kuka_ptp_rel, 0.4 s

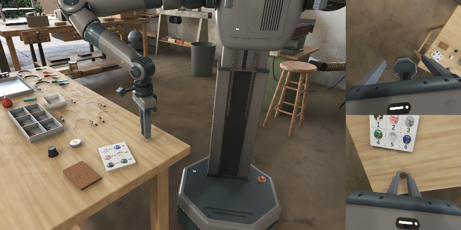R joints 72 75 -121 135 48 -62 126, 308 -381 33, -1 0 -100, -81 -59 0, 25. L joints 112 3 -86 68 -72 103 -112, 624 -61 515, 0 0 -100, 0 -100 0, 128. Torso joints 746. Camera 1065 -150 528, -87 -14 -47, -17 99 1

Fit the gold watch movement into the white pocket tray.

R: PTP_REL {A1 4.76, A2 -1.25, A3 1.52, A4 -11.60, A5 11.73, A6 2.79, A7 -13.22}
R: GRIP(19.7)
L: PTP_REL {A1 0.06, A2 0.03, A3 0.04, A4 0.03, A5 0.04, A6 0.04, A7 0.01}
